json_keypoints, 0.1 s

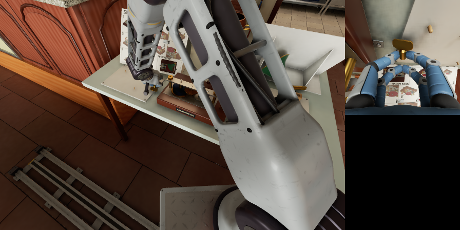R 936 252 36, 60 -15 -79, 23 97 0, 10, tips 19 -12 146, 18 14 146, -18 5 146, -18 -7 146. Base. Head -3 53. Camera 309 187 555, 61 -3 -79, -4 -100 0
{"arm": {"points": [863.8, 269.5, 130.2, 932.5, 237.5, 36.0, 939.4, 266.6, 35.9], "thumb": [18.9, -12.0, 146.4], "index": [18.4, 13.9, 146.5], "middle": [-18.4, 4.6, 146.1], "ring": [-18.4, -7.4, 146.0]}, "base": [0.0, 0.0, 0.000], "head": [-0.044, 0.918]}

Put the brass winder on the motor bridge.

{"arm": {"points": [876.3, 278.5, 140.2, 945.9, 250.8, 46.0, 950.7, 270.2, 45.9], "thumb": [18.9, -5.9, 144.3], "index": [18.4, 6.6, 144.2], "middle": [-18.4, -2.5, 143.0], "ring": [-18.4, -0.7, 143.0]}}
